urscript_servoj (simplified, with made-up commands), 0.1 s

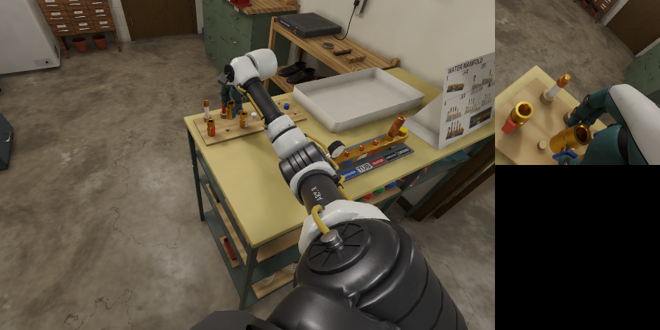R joints 41 47 71 39 -72 0, 580 -597 127, 5 -1 -100, 96 -27 5, 33, tips 16 21 124, 24 69 125, 6 70 126, -10 40 58, -21 40 53. Torso joints 305. Base. Head -50 44. Camera 103 -68 605, 40 -55 -73, -76 -64 6
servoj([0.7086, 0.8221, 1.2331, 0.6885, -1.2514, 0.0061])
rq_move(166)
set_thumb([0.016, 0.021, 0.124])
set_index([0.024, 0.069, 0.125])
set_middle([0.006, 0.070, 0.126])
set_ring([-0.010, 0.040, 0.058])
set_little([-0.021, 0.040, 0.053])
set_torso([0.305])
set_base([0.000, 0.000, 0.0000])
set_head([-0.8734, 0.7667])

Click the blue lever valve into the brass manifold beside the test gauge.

servoj([0.6925, 0.9534, 1.2644, 0.9192, -1.2904, -0.1433])
rq_move(206)
set_thumb([0.017, 0.036, 0.121])
set_index([0.023, 0.063, 0.124])
set_middle([0.006, 0.063, 0.124])
set_ring([-0.010, 0.041, 0.057])
set_little([-0.021, 0.041, 0.052])
set_head([-0.8716, 0.7668])
